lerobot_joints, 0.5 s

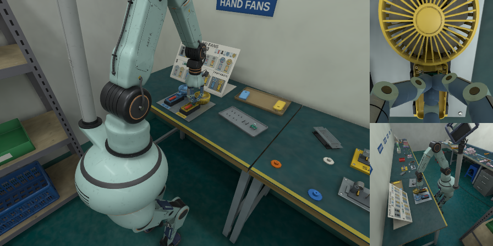R joints -9 15 124 -2 31 130, 367 61 60, 1 1 -100, -50 -87 -1, 0, tips 0 -7 146, 6 4 146, -6 4 147. Torso joints 259. Base. Camera -263 -483 572, 56 54 -63, 70 -72 0
{"j1.pos": -8.8, "j2.pos": 15.3, "j3.pos": 124.3, "j4.pos": -2.0, "j5.pos": 31.5, "j6.pos": 130.3, "grip.pos": 0, "thumb_x.pos": 0.0, "thumb_y.pos": -6.6, "thumb_z.pos": 146.2, "index_x.pos": 5.8, "index_y.pos": 4.2, "index_z.pos": 146.4, "middle_x.pos": -6.4, "middle_y.pos": 3.8, "middle_z.pos": 147.4, "t1.pos": 258.6, "forward.pos": 0.0, "left.pos": 0.0, "turn_left.pos": 0.0}

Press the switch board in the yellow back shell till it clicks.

{"j1.pos": -8.9, "j2.pos": 14.3, "j3.pos": 124.3, "j4.pos": -1.8, "j5.pos": 32.9, "j6.pos": 130.3, "grip.pos": 3, "thumb_x.pos": 0.0, "thumb_y.pos": -12.9, "thumb_z.pos": 146.2, "index_x.pos": 10.9, "index_y.pos": 6.0, "index_z.pos": 146.5, "middle_x.pos": -10.4, "middle_y.pos": 6.5, "middle_z.pos": 146.6, "t1.pos": 257.9, "forward.pos": 0.0, "left.pos": 0.1, "turn_left.pos": 0.0}
